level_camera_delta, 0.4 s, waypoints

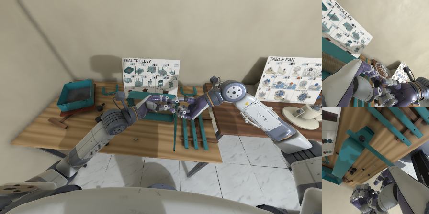R 51 348 308, -100 -1 8, -1 100 -8, 22, tips 15 21 124, 15 72 125, 6 43 72, -10 40 64, -21 39 56. L 32 340 311, 99 12 0, 1 -14 -99, 14, tips 16 -30 124, 24 -59 125, 7 -60 126, -10 -43 56, -22 -42 51. Base. Head 5 49. Camera 619, 0 76 65, 100 0 0

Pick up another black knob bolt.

R549500496500500500499t500501500i500500500m500500502r500500502l500500503 L500500500500500500486t501490498i499504499m499505498r500500500l501501501 B500500500 E500500
